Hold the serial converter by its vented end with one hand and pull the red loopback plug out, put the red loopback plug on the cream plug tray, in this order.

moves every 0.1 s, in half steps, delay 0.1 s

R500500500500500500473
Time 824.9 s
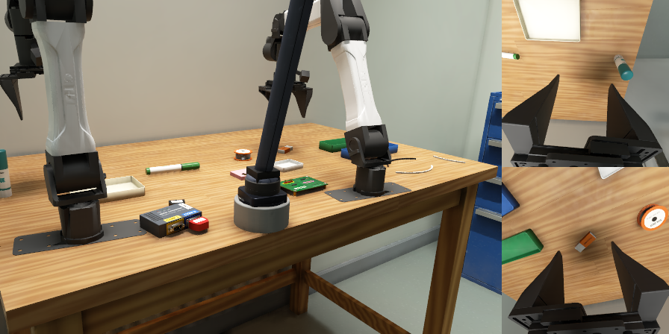C516 R530550549499600498410499457075 L397538457501600500410501456075

R496496493499504503500 L516500499502506503500
R487490482499512506500 L542502499505518508500
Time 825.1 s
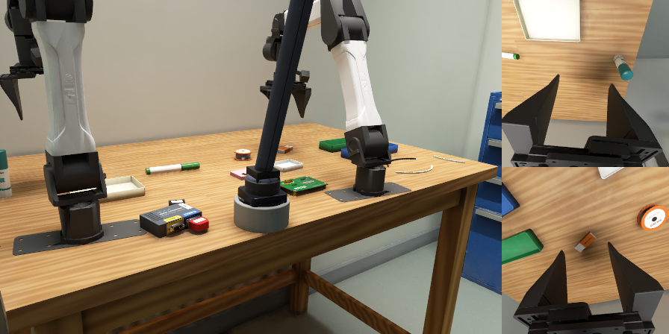C516 R530550549499600498410499457054 L397538457501600500410501456075

R475484468496522509500 L583506497509534514500
R466480458496530512500 L622510491512552516500
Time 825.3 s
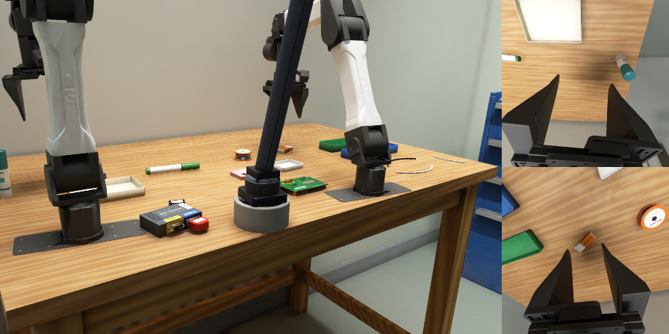C516 R529550548499600498409498458048 L400539457501600500408501460075

R459474446494538513500 L645518482518560517500
R451470441491542513500 L652532470520564513500
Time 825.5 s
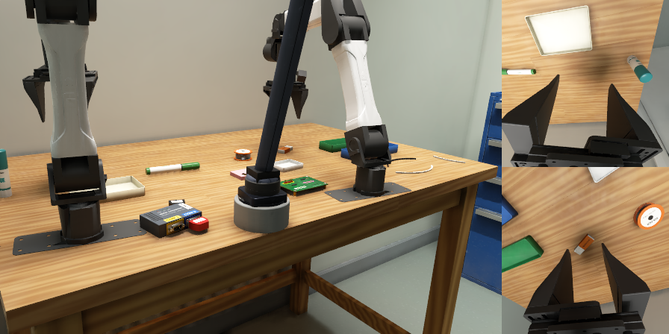C516 R528550546497600497407496464048 L410539457498600503403499475075

R445468440489544512500 L646544457521564510500
R445472443487546513500 L640552449523562507500
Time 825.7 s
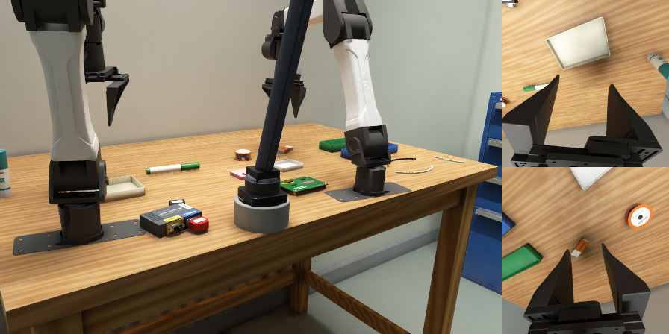C516 R524548543495600496404494472048 L423541454497600508400497494075

R445474443484548512500 L636556442525560503500
R445474443484548512500 L634560434528558499500
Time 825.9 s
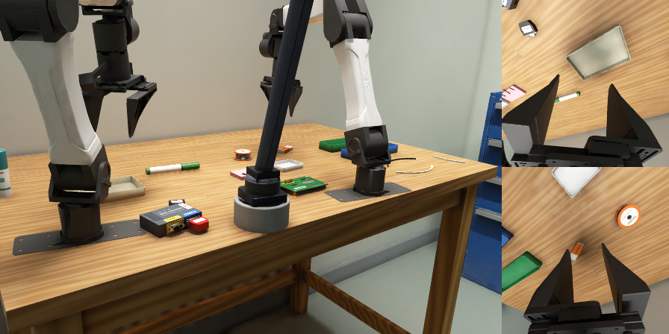C516 R521547540492599494402491481048 L434545449498599513401496515075

R444474445483548511500 L632562428526558493500
R441472448483548511500 L631564419524554489500
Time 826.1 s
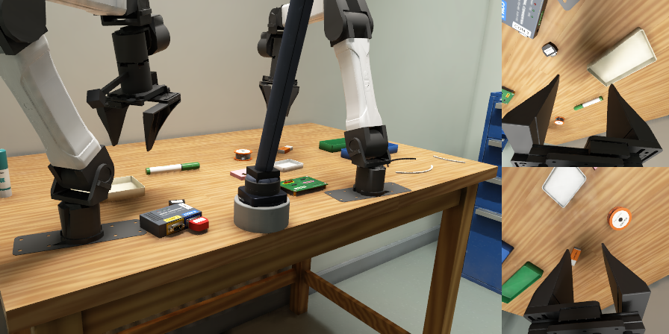C516 R517546537489599492401488492048 L445550443503598519406496535075

R441474452483546511500 L620562417521548484500
R443476458486542511500 L609558417517540482500
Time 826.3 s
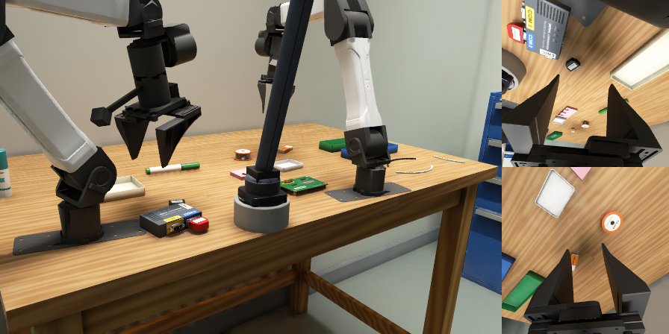C516 R514545534486599490401486502048 L454554435509597522415496553075

R448478467489536512500 L587548431514528481500
R458480475492530510500 L567536448511518484500
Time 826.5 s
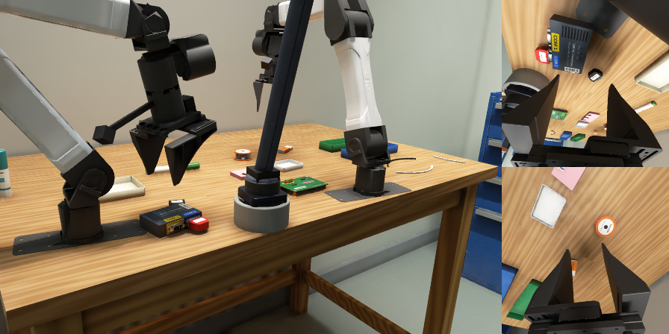C516 R510544531484598488402485511048 L462559428515596522424497565075

R468482483 L547524470509506485500
L530514488507498489500
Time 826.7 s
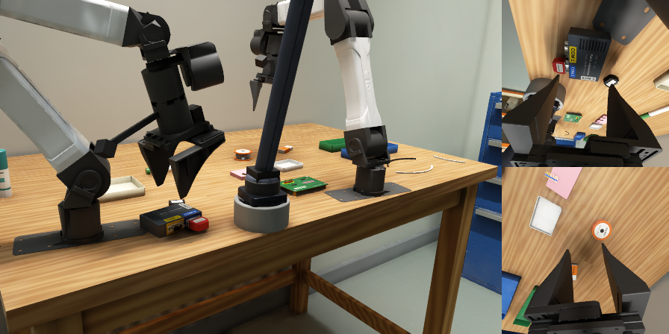C516 R507543530482597487403484518048 L466561423520595523429498571075

hold
hold
